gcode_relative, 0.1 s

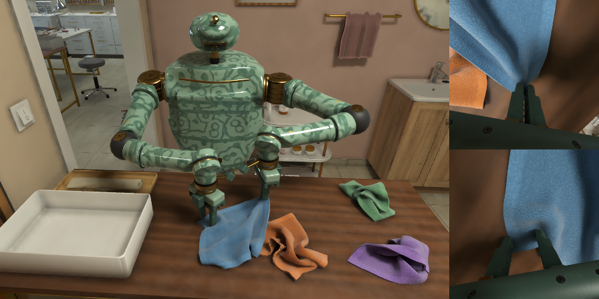R 480 6 23, -1 0 -100, 66 75 0, 37. L 395 188 56, 0 0 -100, -96 -27 0, 4. Base. Camera 1161 100 686, -86 -5 -51, -6 100 0

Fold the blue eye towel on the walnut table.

T1 G91 G1 X-0.1 Y0.0 Z-0.5
T2 G91 G1 X0.0 Y0.0 Z0.0 A0.0 B0.0 C0.0 S2.5
